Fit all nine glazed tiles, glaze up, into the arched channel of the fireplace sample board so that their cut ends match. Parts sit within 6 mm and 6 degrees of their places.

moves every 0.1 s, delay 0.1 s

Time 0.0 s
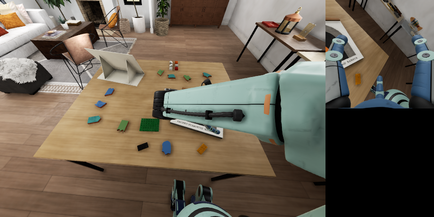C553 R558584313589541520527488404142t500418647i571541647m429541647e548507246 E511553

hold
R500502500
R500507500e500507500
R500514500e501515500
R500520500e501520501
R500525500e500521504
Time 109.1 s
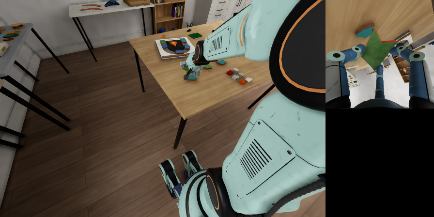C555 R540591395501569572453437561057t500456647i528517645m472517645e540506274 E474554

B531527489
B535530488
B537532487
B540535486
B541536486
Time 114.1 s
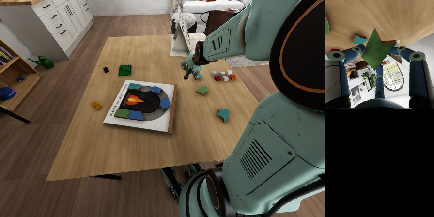C555 R540591394501569572453437561057t500456647i528517645m472517645e541506273 E474554

R463503494499500510500
R453504493498502514500
R448504492497504517500
R445505492495506519500
R447506492491507518500
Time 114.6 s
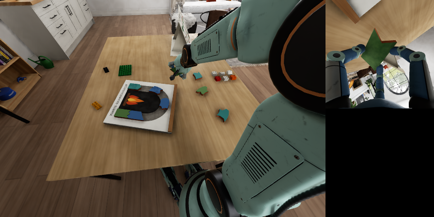C555 R514593390486571569475430567057t500456647i528517645m472517645e541506273 E474554

R448507493487508517500
R454507494482509512500
R461506496477508506500
R466507497475508501500
R469508498475508499500
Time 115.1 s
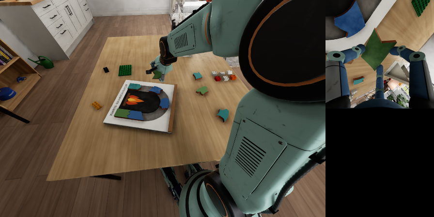C555 R490597387482588544498455589057t500456647i528517645m472517645e535511285 E474554

R471511499476508496500
R472514499477507494500
R473521498479508493500
R476528498481509493500
R485529499488508495500
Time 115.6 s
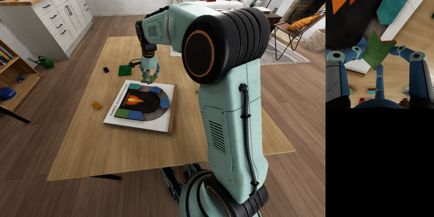C555 R476608384497600506511495599057t500456647i528517645m472517645e520528307 E474554

R493526499494506497500
R497515499498503499500
R499505500
hold
hold
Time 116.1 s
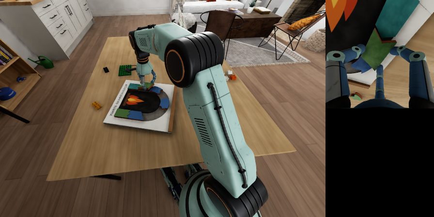C555 R474615384500600500516500599057t500456647i528517645m472517645e517533311 E474554

hold
R499502500497499500500
R498503499494498501500
R498504500
R499503500
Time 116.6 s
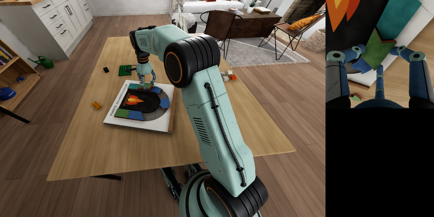C555 R473616384499600495515505599057t500456647i528517645m472517645e517536313 E474554

R500503500
R500505500
R500507500
R500507500
R500506500
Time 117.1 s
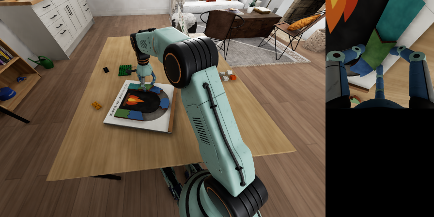C555 R473619384499600495515505599057t500456647i528517645m472517645e516537313 E474554

hold
R501501500
hold
R500500500
hold
Rt500515497i498492499m502492499
Rt500505500i499497500m501497500
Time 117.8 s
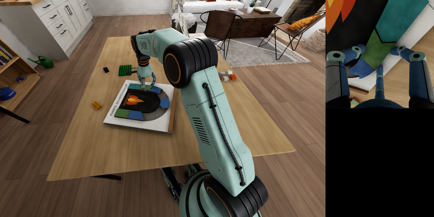C555 R473620384499600495515505599057t500456647i528517645m472517645e516537314 E474554

Rt500499500i501500500m499500500
Rt500497500i503501500m497501500
Rt500496500i505502500m495502500
Rt500491499i515508500m485508500
Rt500493500i516508501
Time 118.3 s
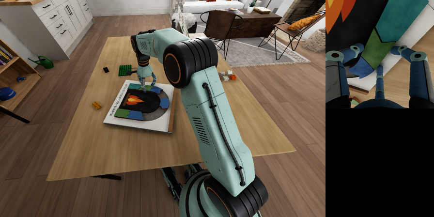C555 R473620384499600495515505599076t500448647i537521646m463522646e516537314 E474554

Rt500499500i511506501m491505501
R500499500t500504500i507504501
R501489500
R504476501501498500500t500505500i499500500m502498500
R513466504507493503500t500503500i494497500m505497500
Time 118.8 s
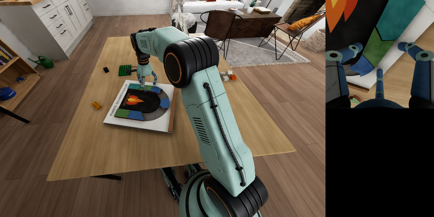C555 R475613384499600497512503599083t500452647i545526647m458524647e517535312 E474554

R521464506513490506500i496498500m502499500
R526470507519489507500t500504500i497498500m504498500
R527479507523489506500t500501500m499500500
R527486507524489504500
R526490507525490502500
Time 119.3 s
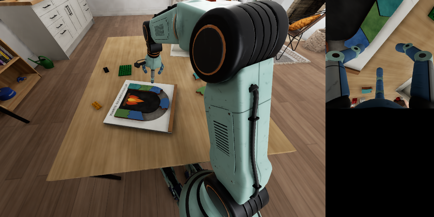C555 R488600390485593533493465594077t500454647i541524647m460523647e530516295 E474554

R526493508525490500500t500499500
R529494509525490498500
R532494510524489494500
R536495512522488489500
R540496514515487484500
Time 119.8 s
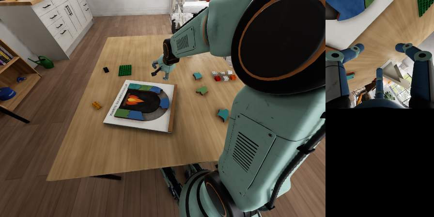C555 R504597395482574565473433569078t500453647i541523647m459523647e538509282 E474554

R543497516509487480500
R545498518506488478500
R545499517505488477500
R544500517503487477500
R545501517500487476500
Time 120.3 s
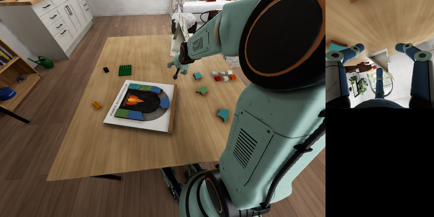C555 R527596405494571570432445549078t500453647i541523647m459523647e540510284 E474554

R542502517493489478500
R539502516486490481500
R534503514481491485500
R529504513479492488500
R527505513477494492500
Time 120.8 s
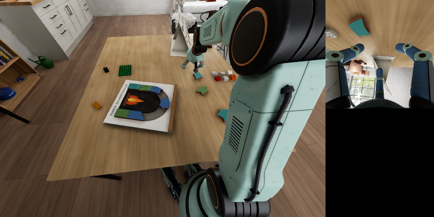C555 R547598412507586550411483542078t500453647i541523647m459523647e542516298 E474554

R526506512476495495500
R525508512477495499500
R525511511479495503500
R524516511481493504500
R521520510484492504500
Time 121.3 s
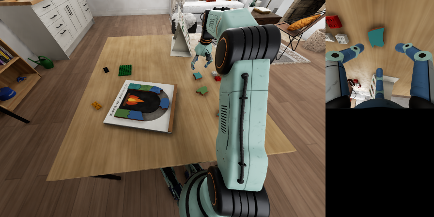C555 R561604417504599512406500535078t500453647i541523647m459523647e551538323 E474554

R514524506489492503500
R508524503494493502500
R503514501
R500505501499499500500
R499499500
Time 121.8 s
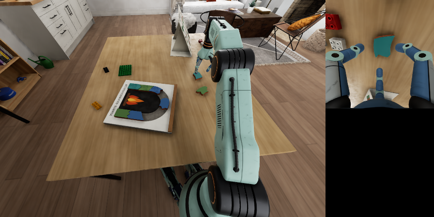C555 R565613419500600500403500525078t500453647i541523647m459523647e555551332 E474554

hold
R500500500
R498504499
R496508498500499500500
R495511498
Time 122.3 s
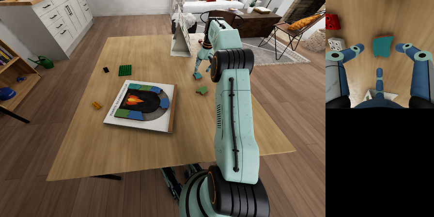C555 R564614418500600500403500525078t500453647i541523647m459523647e555551332 E474554

R496515498
R498518499
R499519499
R500516500
R500510500
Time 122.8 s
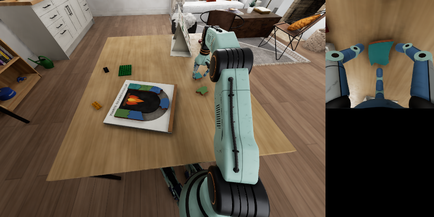C555 R563623418500600500403500525078t500453647i541523647m459523647e554550332 E474554

hold
R500501500
Rt500505500i496498500m505498500
hold
Rt500505500i496498500
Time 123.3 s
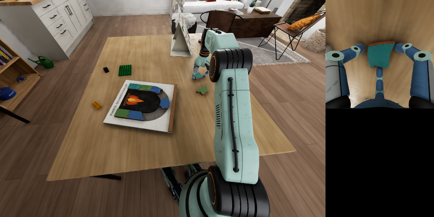C555 R563624418500600500403500525070t500457647i538522647m463521647e554551332 E474554

Rt500505500i496497500m504498500
Rt500505500i496497500m504497500
Rt500505500i495497500m504497500
Rt500505500i495498500m505497500
Rt500501500i499500500m505498500
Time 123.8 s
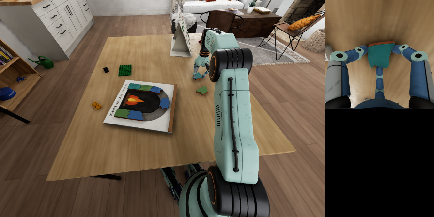C555 R563624418500600500403500525060t500463647i533519647m467519647e554551332 E474554

Rt500504499i496497499m505498499
Rt500509498i490493497m510494497
Rt500514496i484489494m515490494
Rt500514496i484490494
hold
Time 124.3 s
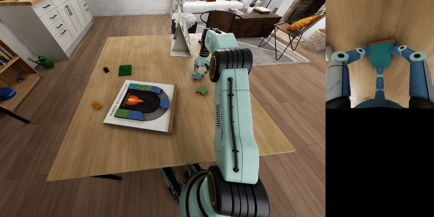C555 R563625418500600500403500525052t500465646i530518646m472516645e554551332 E474554

Ri486490495m511492496
hold
Ri486489495
hold
R500498500
R499487499
R497474497502502500500
R493465492507507499500t500513496i487488495
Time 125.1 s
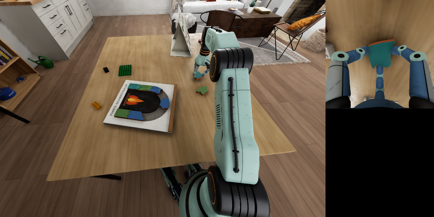C555 R563619417500600501403500526052t500465646i530518646m472516645e553548330 E474554

R489464486512512498500
R485469482517512498500
R483477480520510498500
R482482478522509499500
R481486476523508500500
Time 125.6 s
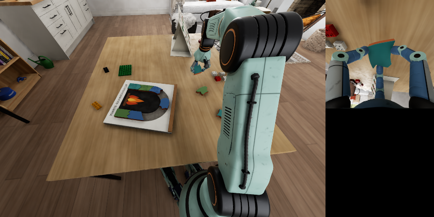C555 R554603408507593537411489544052t500465646i531517646m472516645e545520305 E474554

R481490475523507503500i487488495m509492497
R478491473523508506500
R475491470520510511500
R472493468516511516500
R470494466509514519500
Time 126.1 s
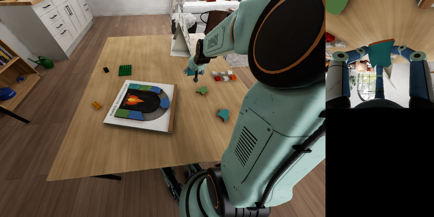C555 R541598393501574567426456551052t500465646i531517646m472515645e541507278 E474554

R468494464502515521500
R468496465499515522500
R468497465497515523500
R468498465496515523500
R468499465495514522500i487487495
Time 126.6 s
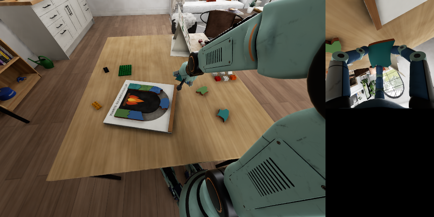C555 R525596375491574567463435567052t500465646i531517646m472515645e543503260 E474554

R467500466494514522500
R466501465493514523500
R466502464492513522500
R466502465491512521500m508494498
R465503466486512518500
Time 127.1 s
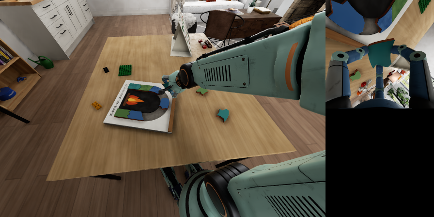C555 R506597354476576560511441580052t500465646i531516646m472515646e550503249 E474554

R465505469480511513500
R465506473475510506500
R468506478473508500500
R470508479473507494500
R471511477473506490500
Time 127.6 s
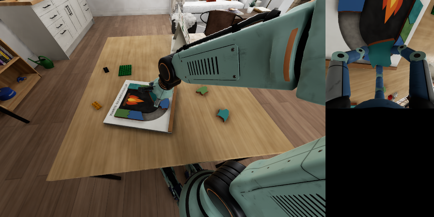C555 R491600340480594529528477593052t500465646i531516646m473515646e549503259 E474554

R475518474476505487500m507494497
R479525473480505486500
R487529479487505490500
R494526488493505495500
R499516495
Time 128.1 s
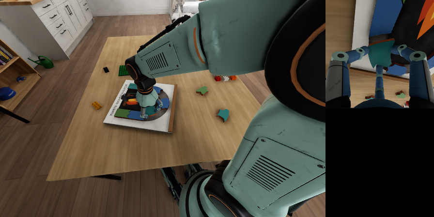C555 R483613328501600501536499593052t500465646i531516646m472515646e537507274 E474554

R500505499499501500500
hold
Rt501514495i487486494m506495497
hold
R499501501499502500500
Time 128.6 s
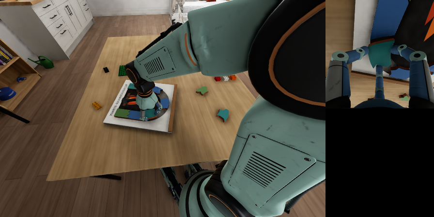C555 R483615327501600500536500593052t500465646i531516646m473515645e536507275 E474554

R498503501498504500500
R499506501i486487494m505495498
R500507501
R500508500
R500508500
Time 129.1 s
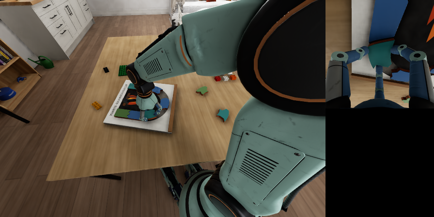C555 R482618328501600498540501592052t500465646i531516646m472514645e534508277 E474554

R500506500
R500504500
R499502500500501500500
R498500500500502500500
Rt501513496i488486495m505497499
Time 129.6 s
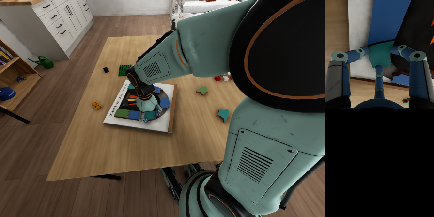C555 R482620328501600498541501591052t500465646i531516646m472514645e533509278 E474554

Rt501513496i486486494
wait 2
R500500500t500507498i493493498m503498499
Rt500501500i500500501m501500500
Rt500498500i502501500m498501500
Rt500496500i504502500m496502500
Rt500494500i505503500m492505500
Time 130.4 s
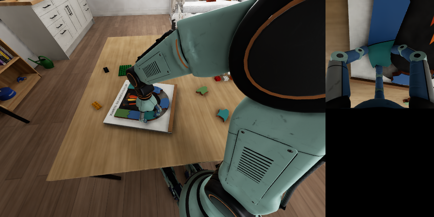C555 R481620328501600498541501591056t500462646i533518646m471515646e533509278 E474554

Rt500495500i505504500
Rt500498500i505504500m496504500
hold
R501494500i503502500
R502483500500501500500i502502501m499501501
